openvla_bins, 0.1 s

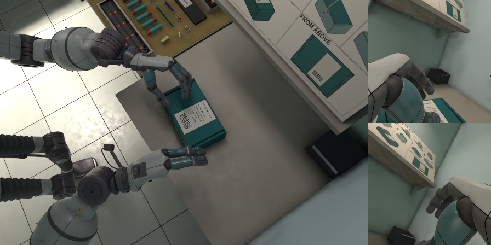R 21 99 755, 86 -1 50, 47 -34 -82, 60, tips 21 18 153, 30 98 154, 6 98 154. L -27 -77 865, 45 85 26, -89 39 25, 38, tips 21 -29 153, 30 -87 155, 6 -87 155. Base. Camera 934, -6 -33 -94

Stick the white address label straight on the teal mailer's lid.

128 128 128 128 128 128 129 128 128 128 128 128 128 128 128 128 120 113 127 128 128 128 86 128 128 128 128 128 128 128 128 128 128 128 128
